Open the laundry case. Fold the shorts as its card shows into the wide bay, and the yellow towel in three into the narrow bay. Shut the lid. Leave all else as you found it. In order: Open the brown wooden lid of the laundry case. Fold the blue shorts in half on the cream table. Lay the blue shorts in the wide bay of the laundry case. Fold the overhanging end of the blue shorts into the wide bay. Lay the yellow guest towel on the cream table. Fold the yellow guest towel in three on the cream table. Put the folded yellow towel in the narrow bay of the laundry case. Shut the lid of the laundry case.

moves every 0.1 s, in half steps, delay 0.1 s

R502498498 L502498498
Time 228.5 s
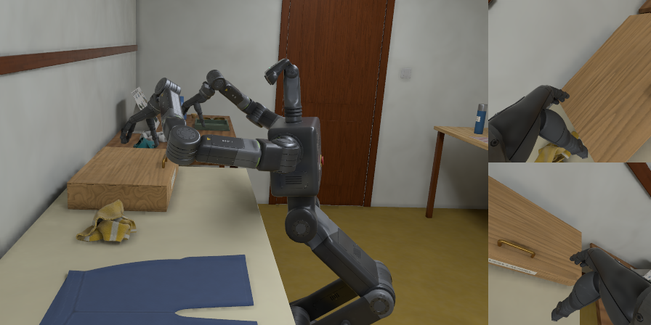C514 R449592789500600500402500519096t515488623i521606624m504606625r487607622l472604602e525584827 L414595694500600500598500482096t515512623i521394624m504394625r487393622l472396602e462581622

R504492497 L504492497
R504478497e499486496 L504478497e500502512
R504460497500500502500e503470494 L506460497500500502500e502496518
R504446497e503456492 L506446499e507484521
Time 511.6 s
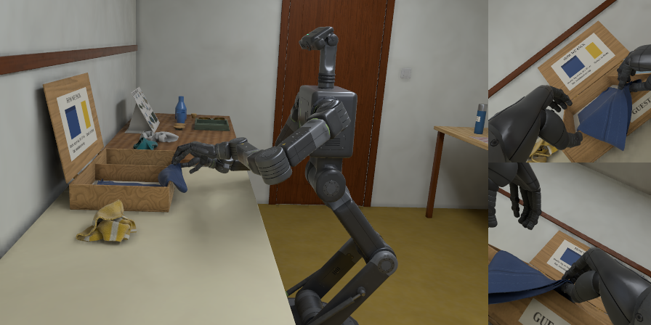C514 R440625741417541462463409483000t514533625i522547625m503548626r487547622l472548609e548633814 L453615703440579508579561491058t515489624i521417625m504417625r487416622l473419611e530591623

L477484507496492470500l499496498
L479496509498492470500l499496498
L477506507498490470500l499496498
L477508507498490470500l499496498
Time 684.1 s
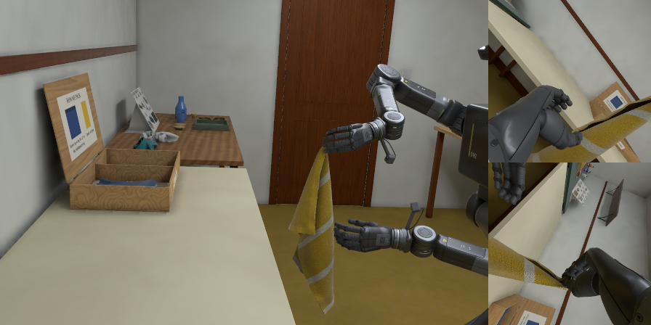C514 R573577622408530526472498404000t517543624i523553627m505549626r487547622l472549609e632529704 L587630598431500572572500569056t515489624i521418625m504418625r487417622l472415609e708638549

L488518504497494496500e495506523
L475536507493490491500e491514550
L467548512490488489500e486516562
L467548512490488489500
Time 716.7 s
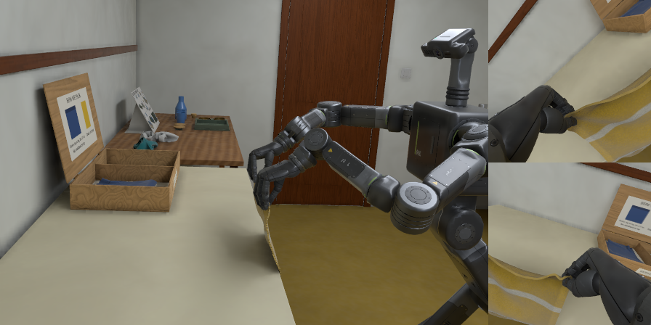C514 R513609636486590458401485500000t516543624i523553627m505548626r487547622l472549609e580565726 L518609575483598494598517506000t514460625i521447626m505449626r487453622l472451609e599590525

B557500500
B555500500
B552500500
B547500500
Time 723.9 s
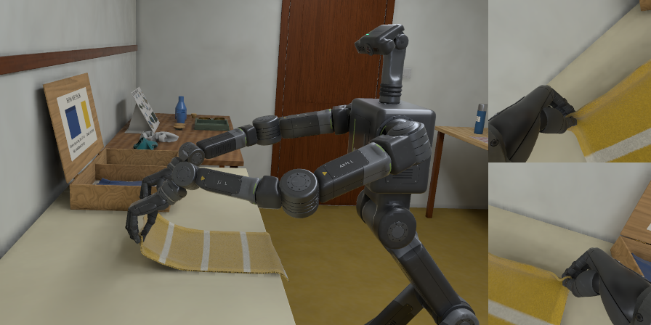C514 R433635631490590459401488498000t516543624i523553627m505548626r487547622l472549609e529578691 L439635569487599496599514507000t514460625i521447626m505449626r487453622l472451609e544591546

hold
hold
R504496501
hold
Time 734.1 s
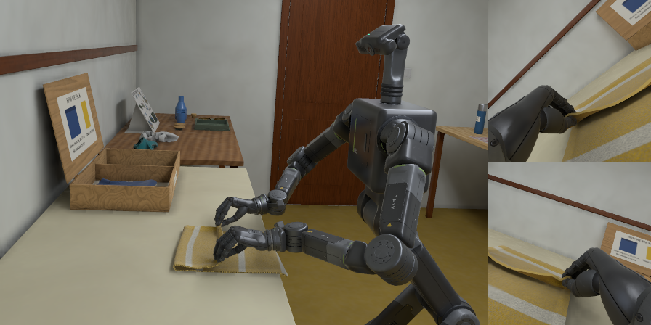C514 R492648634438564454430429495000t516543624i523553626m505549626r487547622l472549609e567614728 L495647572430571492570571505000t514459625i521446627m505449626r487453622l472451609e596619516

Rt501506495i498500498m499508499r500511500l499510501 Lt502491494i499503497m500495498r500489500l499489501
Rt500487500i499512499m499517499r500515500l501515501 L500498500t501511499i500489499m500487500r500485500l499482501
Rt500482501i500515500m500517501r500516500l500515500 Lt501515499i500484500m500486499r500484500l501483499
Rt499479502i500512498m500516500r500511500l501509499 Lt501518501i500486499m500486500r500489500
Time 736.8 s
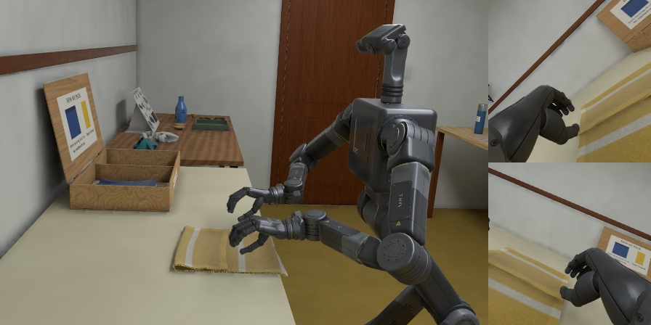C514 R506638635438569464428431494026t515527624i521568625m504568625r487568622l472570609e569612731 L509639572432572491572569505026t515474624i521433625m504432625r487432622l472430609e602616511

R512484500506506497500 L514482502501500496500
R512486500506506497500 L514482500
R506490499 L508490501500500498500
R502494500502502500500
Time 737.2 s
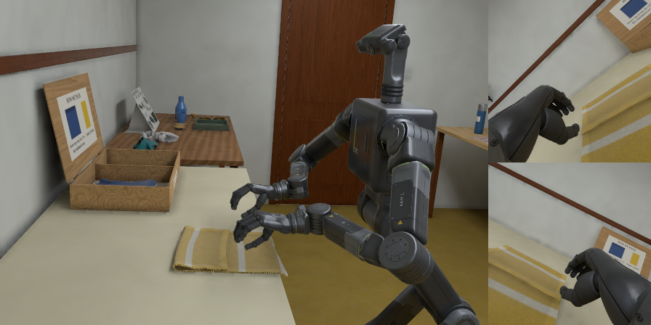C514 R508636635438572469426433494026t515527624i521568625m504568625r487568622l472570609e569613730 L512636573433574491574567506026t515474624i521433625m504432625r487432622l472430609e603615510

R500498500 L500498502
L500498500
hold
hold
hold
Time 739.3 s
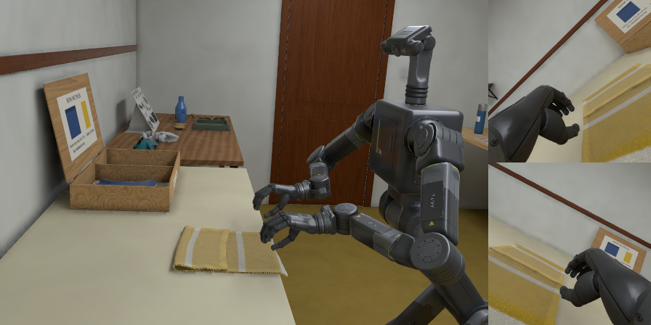C514 R525636636438572470426433494026t515527624i521568625m504568625r487568622l472570609e587613730 L529636574434574491574567505026t515474624i521433625m504432625r487432622l472430609e621615511

hold
hold
hold
hold
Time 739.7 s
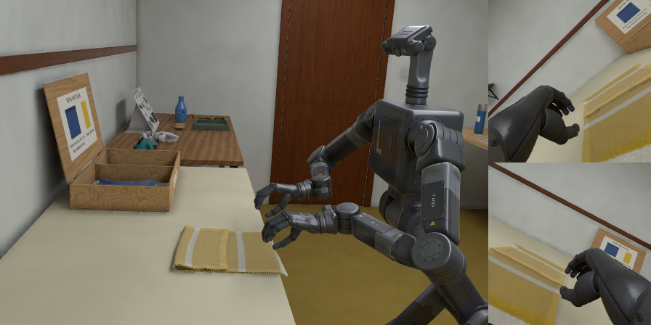C514 R527635636437572470426433494026t515527624i521568625m504568625r487568622l472570609e588613731 L531635574433574491574567505026t515474624i521433625m504432625r487432622l472430609e621615511

hold
hold
R516502500504506503500t500494500i500505500m500506500r500506500l500506500 L518504500501502504500t500506500i500494500m500494500r500494500l500494500
R532506498509510507500t500488500i500511500m500511500r500512500l501510500 L536508497501502508500t500512500i500488500m500489500r500488500l500488500
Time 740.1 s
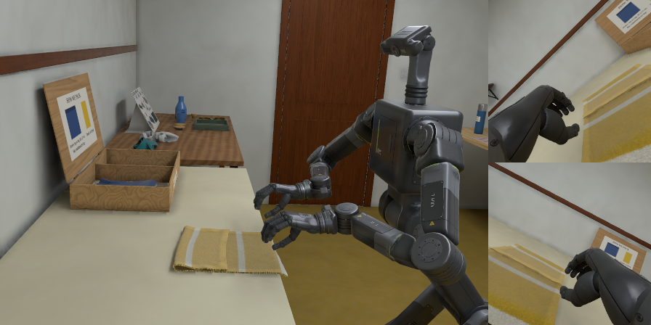C514 R528636636436572472426433495028t515526624i521569625m504569625r487569622l472571609e588614730 L531636574433574491573568505028t515475624i521432625m504431625r487431622l472429609e622615510

R540510495513514508500i500511500m500511500 L546512494503502510500m500489500
R538510495513514508500l500506500 L544512494503502510500
R536510495513514508500 L542512494501502510500
R534510497513514508500e512528470 L540512497501502508500
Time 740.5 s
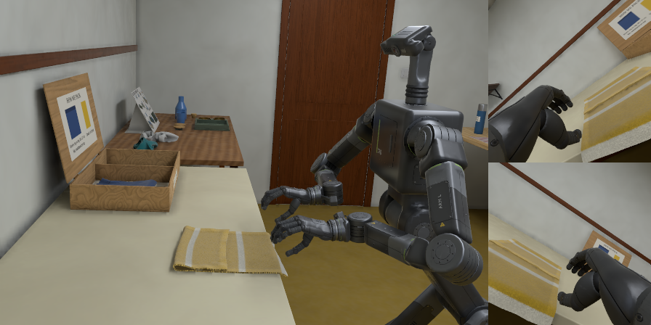C514 R536638636430570485430429495049t515515624i521579625m504579626r487579622l473581609e592621724 L540638572428569494568573505049t515485624i521421625m504420625r487420622l472419609e631613508

R536514497511512509500l500501500e512526472 L536520499501502506500
R536518497509510509500 L533528502501502504500
R536528499505506505500 L529532502501500504500
R536538501503502504500 L527532502
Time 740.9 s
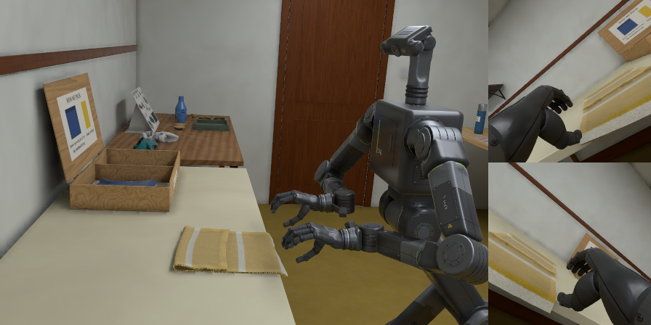C514 R543641636425566494434425495050t515514624i521579625m504580626r487580622l472582609e595626719 L548643572425566495566575505050t515486624i521421625m504420625r487420622l472418609e636613508

R537544505501500504500 L527532502499500504500e513504504
R533540504501500504500 L527530502
R520526501 L517520504
hold
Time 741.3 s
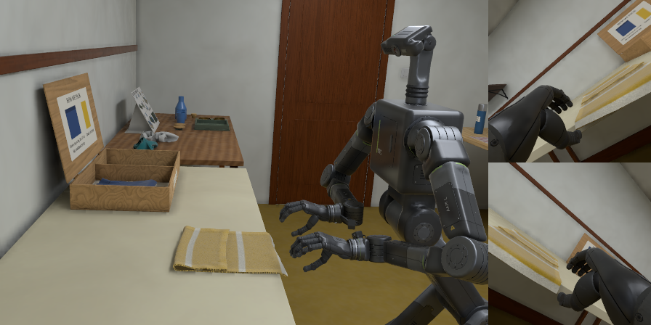C514 R550649636424564495436423495050t515514624i521579625m504580626r487580622l472582609e600628719 L553649573423564495564577504050t515486624i521421625m504420625r487420622l472418609e639614508

hold
hold
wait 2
R494500503
hold
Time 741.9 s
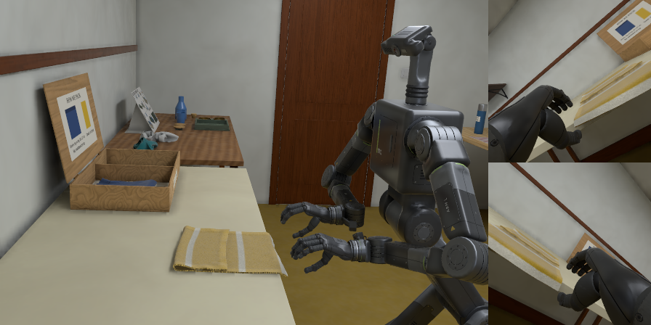C514 R550649636424564495436423495050t515514624i521579625m504580626r487580622l472582609e600628719 L553649573424564494564577504050t515486624i521421625m504420625r487420622l472418609e639614509

hold
hold
R492504501498500502500t500497500i500503500m500503499r500503500l500503500 L492502499500500502500t500503500i500497500m500498500r500497500l500497500
R484510500499500504500m500503499 L484504498501500504500m500497500
R480512499499500506500m500502500 L480506499501500506500
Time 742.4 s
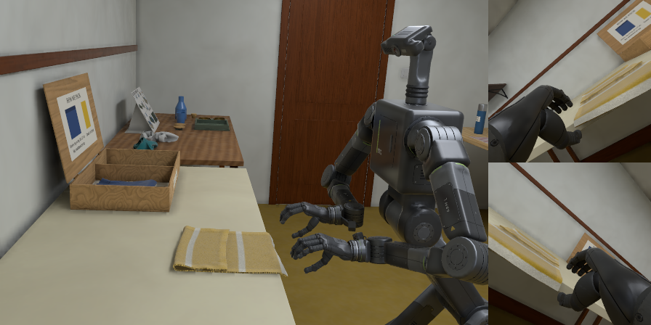C514 R549650636423563494437423495053t515513624i521581625m504581625r487581622l472583609e600628719 L552649573423564495563577505052t515487624i521419625m504419625r487419622l472417609e638615509

R480512499 L482506498499500506500m500499500
R482512498499500504500 L482506498499500506500
R482512498499500506500e487498494 L482506498499500506500
R482512498501500506500 L482506498501500506500
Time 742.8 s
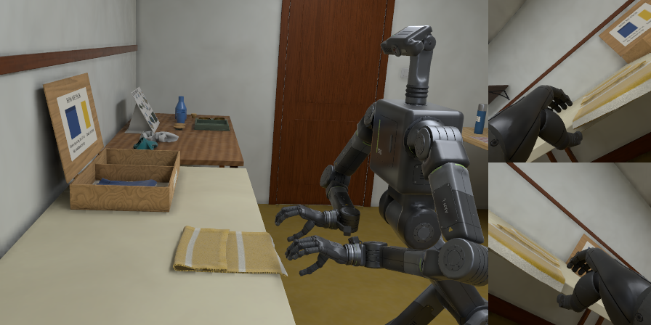C514 R545652636421560494440420496055t515512624i521582625m504582625r487582622l472585609e599628718 L548651572420560494560580504055t515488624i521418625m504418625r487417622l472416609e637616510

R482512498501500504500 L482506498501500506500
R482512498499500504500 L482506498501500504500
R480510499499500504500 L482506498499500504500
R480510499499500504500 L482506500
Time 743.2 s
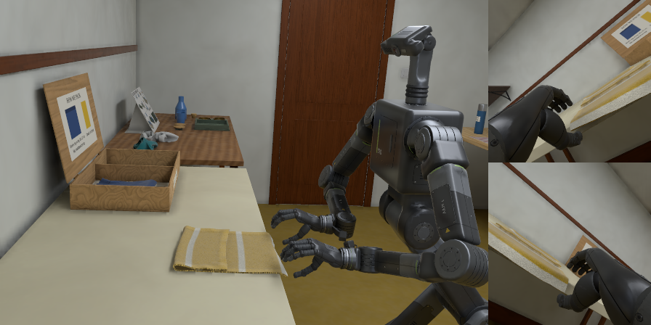C514 R541655635418557494443418496055t515512624i521582625m504582625r487582622l472585609e597628716 L545652572418557494557582504055t515488624i521418625m504418625r487417622l472416609e635618512

R480508499 L482506500
R480506499500500502500 L482504500
R478506501 L482504498
R478506501 L480504499
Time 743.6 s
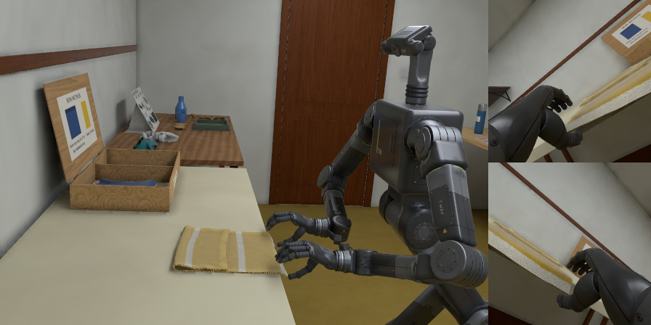C514 R537656635417556494445417496055t515512624i521582625m504582625r487582622l472585609e596628715 L541653571417556494556583504055t515488624i521418625m504418625r487417622l472416609e634619513

R478504499 L480504501
R478504499 L482504500
R480504499 L484504500
R488502500 L490502499
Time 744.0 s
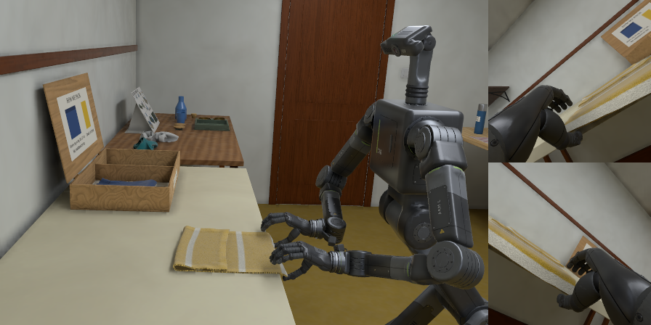C514 R533658635417556494445417496055t515512624i521582625m504582625r487582622l472585609e594628714 L537654571417556494556583504055t515488624i521418625m504418625r487417622l472416609e632620514

hold
hold
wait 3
R500500502
R502500502
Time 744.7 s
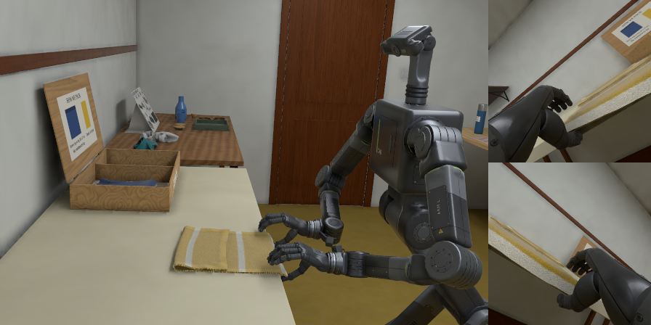C514 R532658634417556494445417496055t515512624i521582625m504582625r487582622l472585609e594628714 L536655571417556494556583504055t515488624i521418625m504418625r487417622l472416609e632620514

hold
R500500500
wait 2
R498494500 L498496502
R496488501 L496492503
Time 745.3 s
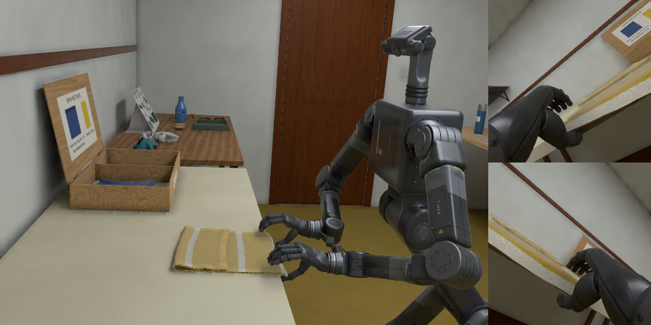C514 R532658634417556494444417496055t515512624i521582625m504582625r487582622l472585609e594628714 L536655571418556494556583504055t515488624i521418625m504418625r487417622l472416609e632620514

R494484501 L496488503500498502500
R494484501 L496488501
R496486503 L498490500
R498486502e491494505 L500490500
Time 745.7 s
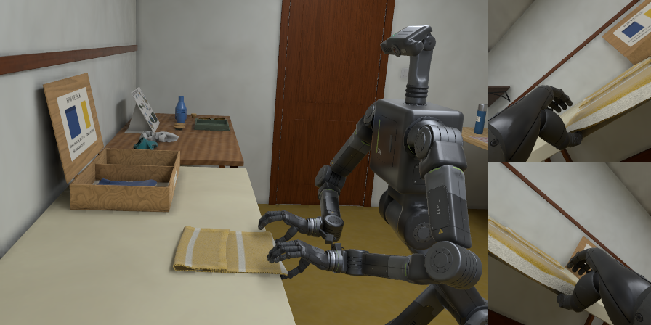C514 R531655634417556494444417496055t515512624i521582625m504582625r487582622l472585609e594627714 L536653571417556494555583505055t515488624i521418625m504418625r487417622l472416609e632620514

R500484500 L500490502
R500484500 L500490502
R502486502 L500488500
R500486502 L500490500
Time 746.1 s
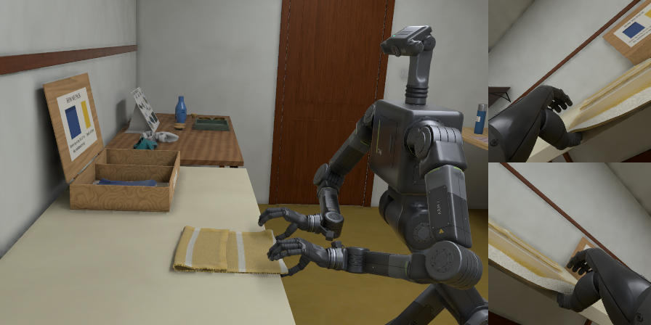C514 R531652634417556494444417496055t515512624i521582625m504582625r487582622l472585609e593627715 L536651571417556494555583505055t515488624i521418625m504418625r487417622l472416609e632619513

R500486502 L500490502e495494495
R500486500 L500490502
R500490500
hold
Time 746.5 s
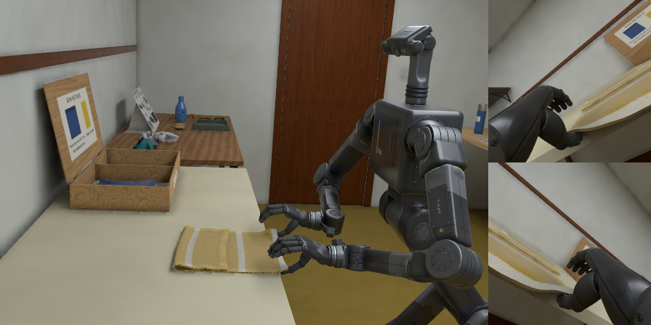C514 R532649634417556494444417496055t515512624i521582625m504582625r487582622l472585609e592626716 L536649571417555494555583505055t515488624i521418625m504418625r487417622l472416609e631618512

hold
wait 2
R500500502t500506500i500495500m500495500r500495500l500495500 Lt500494500i500505500m500505500r500505500l501506500
R502500502502500498500 L502498502
R504498501i500495500m500495500r500495500l500495500 Li500505500m500505500r500505500l500505500
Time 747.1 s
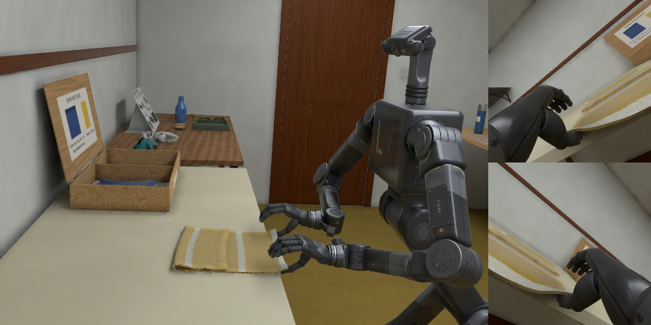C514 R532649634417556494444417496048t515516624i521579625m504579625r487579622l472581609e593626716 L537649571417556494555583505048t515485624i521422625m504421625r487421622l473420609e631618512

Rt500504500i500495500m500495500r500495500l500495500 L502498502t500496500i500505500m500505500r500505500l500505500
R502498502t500503500m500495500r500495500l500495500 L502498500t500496500i500505500m500505500r500505500l500505500
R502500502t500503500i500496500m500495500r500495500l500495500 L502498500498502498500i500505500m500505500r500506500l500505500
R502500502t500504500i500496500m500495500r500495500l500495500 Lt500497500i500505500m500505500r500506500l500505500
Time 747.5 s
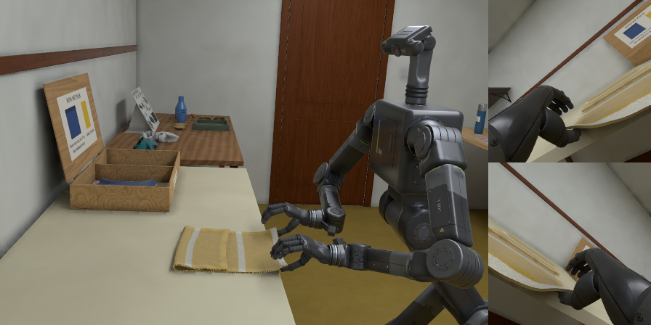C514 R533649635418556494444417496039t515519624i521574625m504573625r487573622l472575609e593626716 L537649571417556494556583504038t515480624i521427625m504427625r487427622l473426609e632618512

R502498500i500496500m500495500r500495500l500495500 L502498502t500497500i500504500m500505500r500506500l500505500
R502498500t500504500i500496500m500495500r500495500l500495500 Lt500496500i500504500m500505500r500506500l500505500
R502498502t500504500i500496500m500495500r500494500l500495500 L502500502i500504500m500505500r500506500l500505500
Rt500504500i500496500m500495500r500494500l500495500 Lt500496500i500504500m500505500r500506500l500505500
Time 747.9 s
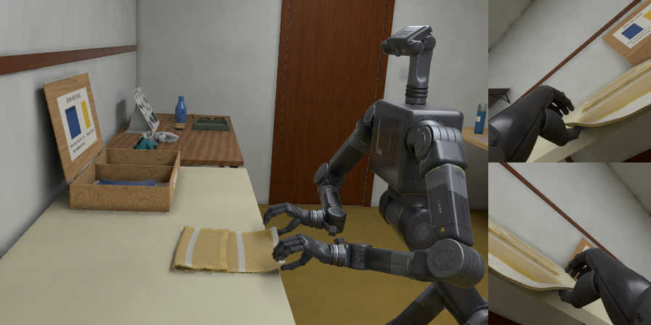C514 R533649634418556494444417496029t515524624i521569625m504567625r487567622l472569609e593626716 L538649571417556494556583503028t515476624i521433625m504433625r487435622l472432609e632618512

Rt500504500i500497500m500495500r500494500l500495500 Lt500496500i500505500m500505500r500506500l500505500
Rt500504500i500496500m500495500r500494500l500495500 Lt499496500i500505500m500505500r500506500l500505500
Rt500504500m500495500r500494500l500495500 Lt499496500i500505500m500505500r500506500l500505500
Rt500505500i500496500m500495500r500494500l500495500 Lt500496500i500505500m500505500r500506500l500505500
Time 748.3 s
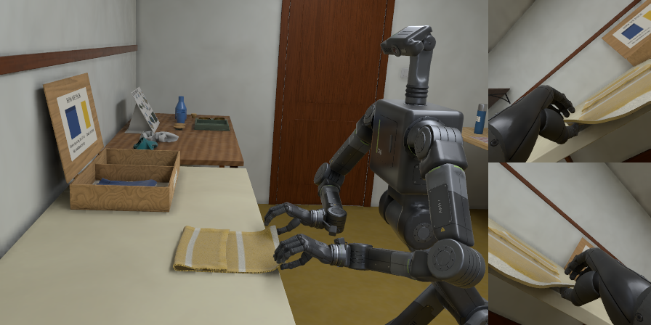C514 R534649635418556494444417496019t515528624i521564625m504560625r487559622l472562609e593626716 L538649571417556494556583503018t515472624i521439625m504440625r487442622l472438609e632618512

Rt500505500i500496500m500495500r500494500l500495500 Lt500495500i500505500m500505500r500506500l500505500
Rt500505500i500496500m500495500r500494500l500495500 Lt500495500i500505500m500505500r500506499l500505500
Rt499505500i500496500m500495500r500494500l501495500 Lt500495500i500505500m500505500r500506499l500505500
R500500500t499505500i500496500m500495500r500494500l501495500 Lt500495500i500505500m500505500r500505500l500505500
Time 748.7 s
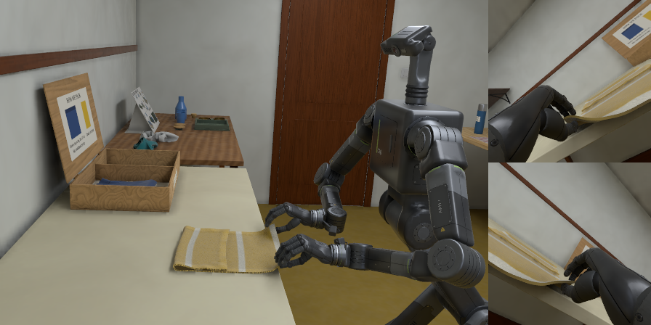C514 R533649635418556494444417496008t515534624i521559625m504554626r487552622l472556609e593626716 L538649571417556494556583503006t515466624i521444626m504446625r487450621l472445609e632618512

Rt500505500i500496500m500495500l500495500 Lt500495500i500505500m500505500l500505500
Rt500505500i500496500m500494500l500495500 Lt500495500i500506499m500505500l501505500
Rt500506500i500496501l500496500 Lt500494500i500506499m500505500
Rt500507500i500495500 Lt500493499
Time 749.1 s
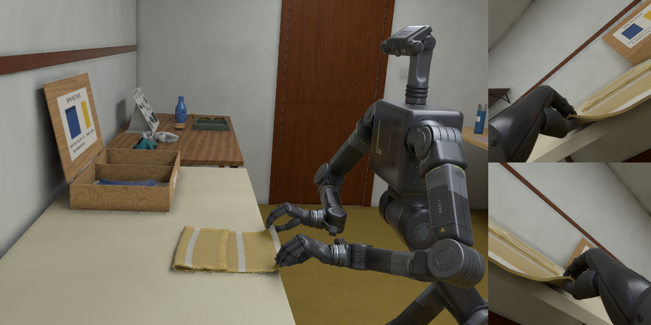C514 R534649635418556494444417496001t515537625i521556626m504550627r487548622l472550609e593626716 L538649571417556494556583503000t515464625i522448626m504450626r487453622l472451609e632618512

Rt500509499i500493499 Lt501489497i499506498m500504498
Rt500504498i500492498 Lt503472489i498515494m501509495
Rt501514495i499492497m500494497 Lt505458478i497523489m501513493
Rt503531487i498484493m501490494 Lt506455474i496526487m502514492
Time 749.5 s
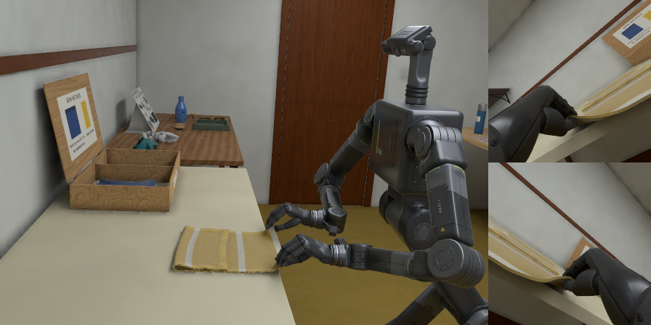C514 R534649635418556494444417496000t515537626i522552626m504549627r487547622l472549609e593626716 L538649571417556494556583503000t515462625i523449626m505451626r487453622l473451609e632618512

Rt506545476i497477489m502486492
Rt507547472i497475487m502486491
Rt507545473i497474487 Lt506456474i496526486
hold
Li496527486
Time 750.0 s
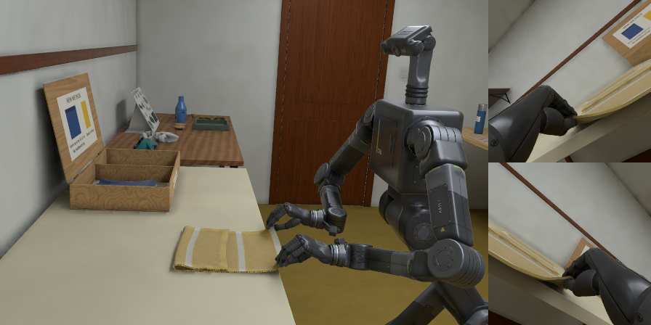C514 R534649635418556494444417496000t513542625i522553626m503549626r487547622l472549609e593626716 L538649571417556494556583503000t515461625i522448626m503453626r487453622l473451609e632618512

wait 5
R494488501499500494500 L494488501501500494500
R488478502501500490500 L488478500503500490500
R484472502500500486500 L486472500502500486500
R486476502500500486500 L486474500500500486500
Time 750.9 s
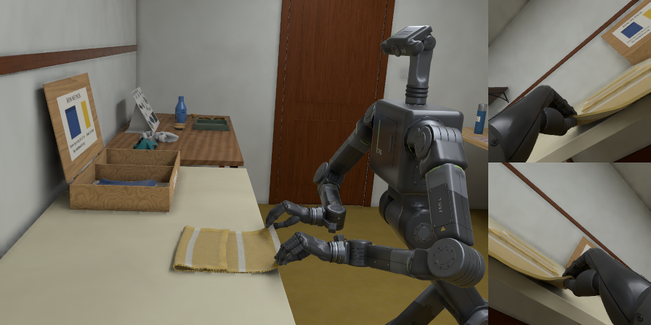C514 R532646635420560495440420495000t513542625i522553626m503549626r487547622l472549609e592625717 L537646571420560495560580505000t515461625i522448626m503453626r487453622l473451609e631616510

R486474502500500486500 L486476502500500486500
R486474500502500486500 L486476502500500486500
R486474500502500486500e478486501 L486474500500500486500
R486476500500500488500 L486476500500500488500
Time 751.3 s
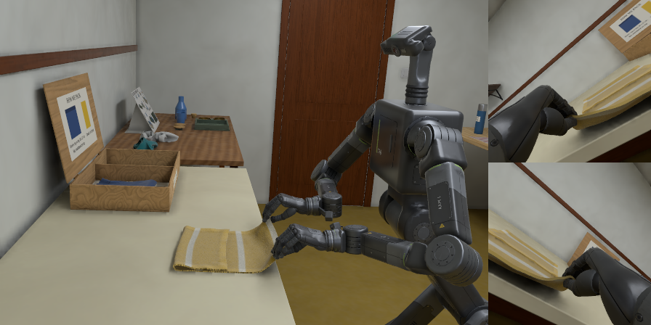C514 R530642635427568495432427495000t513542625i522553626m503549626r487547622l472549609e589623718 L534642571427568495568573505000t515461625i522448626m503453626r487453622l473451609e628614509

R482478502500500488500 L482478500502500488500
R478480501500500486500 L478480499502500486500
R478480501500500486500 L476480499500500486500
R478480499500500486500 L476480499500500486500
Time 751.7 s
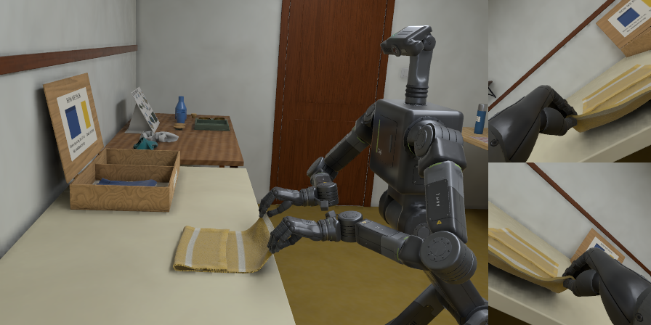C514 R526638635434575495425434495000t513542625i522553626m503549626r487547622l472549609e585621717 L531638571434575496575566506000t515461625i522448626m503453626r487453622l473451609e623612508

R478480501502500486500 L478480501500500486500
R478480499502500486500 L478478501500500486500
R478480501500500488500 L478480501500500486500
R480482501500500488500 L478480499500500486500
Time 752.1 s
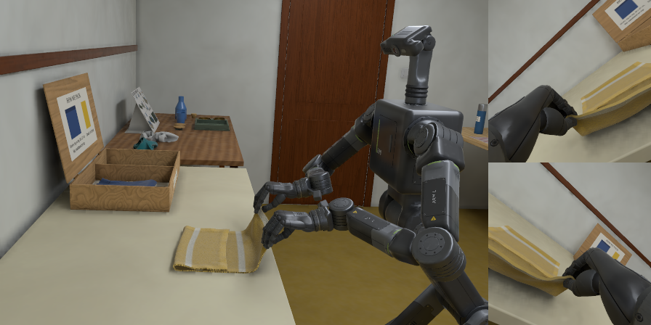C514 R522634634442581496419442494000t513542625i522553626m503549626r487547622l472549609e581618716 L526634571442581496581559506000t515461625i522448626m503453626r487453622l473451609e617610508

R478480501500500486500 L478480499500500486500
R478480499500500486500 L478480501502500488500
R478484499500500486500 L476484501502500488500
R480490499502500486500e475482493 L476488499500500486500
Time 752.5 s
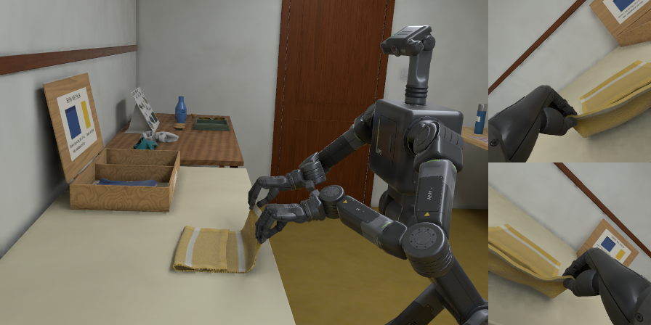C514 R518631634450587496414450494000t513542625i522553626m503549626r487547622l472549609e576616714 L522631571450586497586550506000t515461625i522449626m503453626r487453622l473451609e611608508

R478492501502500488500 L478490499500500486500
R478492501500500488500 L478492499500500486500
R478492501500500486500 L478492501500500486500e468486504
R480490501500500486500 L478490501500500488500e468484504
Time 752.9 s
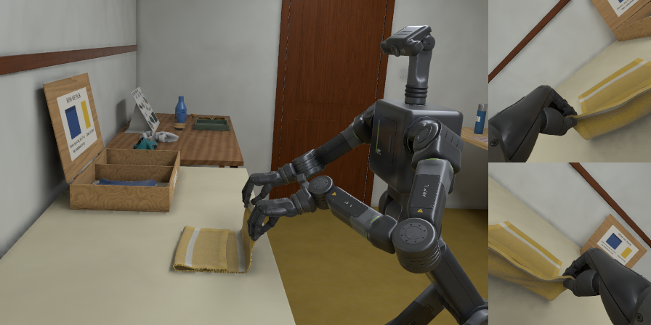C514 R513629634459591497409459494000t513542625i522553626m503549626r487547622l472549609e572612713 L517629570459591497591541506000t515461625i522449626m503453626r487453622l473451609e605606509

R480490501500500486500 L478490501502500488500
R478492501500500488500 L478492499502500486500
R478492499502500488500 L478492499500500486500
R480492499500500486500 L480490501500500486500
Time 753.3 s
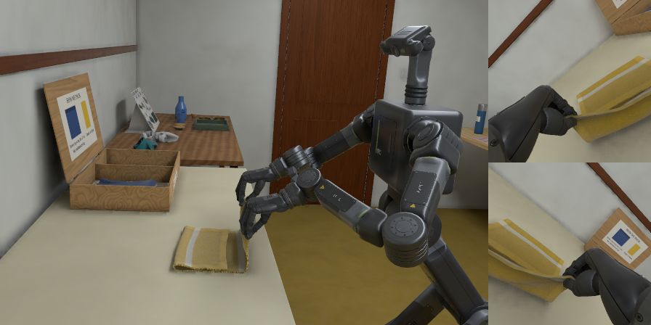C514 R509628634468595498406468493000t513542625i522553626m503549626r487547622l472549609e568610710 L512628570468595498595532507000t515461625i522449626m503453626r487453622l473451609e599603511

R480490501500500486500 L480490501500500488500
R480492501500500486500 L478490499500500488500
R478494501500500488500 L478494501500500486500
R478498501500500488500 L476496501500500486500
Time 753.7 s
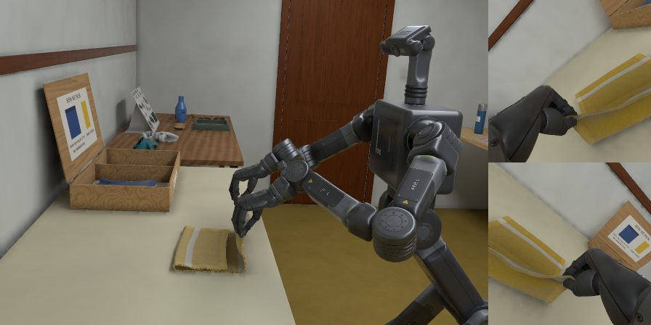C514 R505627633478598498403478493000t513542624i522553626m503549626r487547622l472549609e565607708 L508627570477597499597523507000t515461625i522449626m503453626r487453622l473451609e593601513

R476498499502500488500 L474498500500500488500
R476500499502500486500 L476500499502500488500
R476502499500500486500 L476502499502500486500
R476502501500500486500e484482488 L474502500500500486500
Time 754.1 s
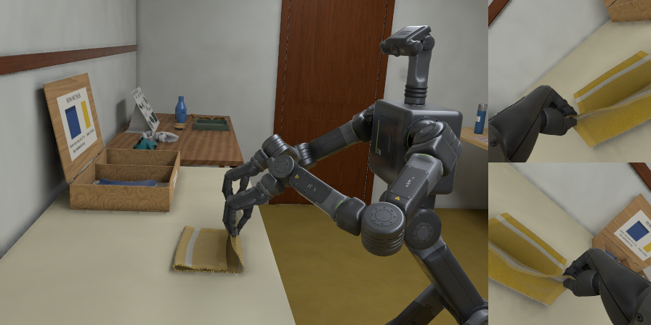C514 R500628633488599499401488493000t513542624i522553626m503549626r487547622l472549609e562604704 L503628569487599500599513507000t515461625i522449626m503453626r487453622l473451609e587600517

R476504501500500488500 L474504500500500488500
R476502499500500488500 L476504501500500488500
R476504499500500486500 L476504501500500488500
R474502500500500486500 L474502500500500486500
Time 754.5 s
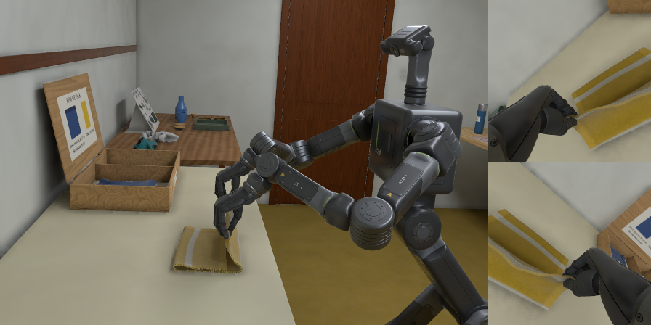C514 R495629633497600500400497493000t513542624i522553626m503550626r487547622l472549609e559601701 L497629569497600500600503507000t515461625i522449626m503453626r487453622l473451609e582598521

R474506502500500488500 L474504500500500486500
R474508500500500488500 L472506500500500488500
R474512500500500488500 L472512502500500488500
R472518500500500488500 L470518500502500488500
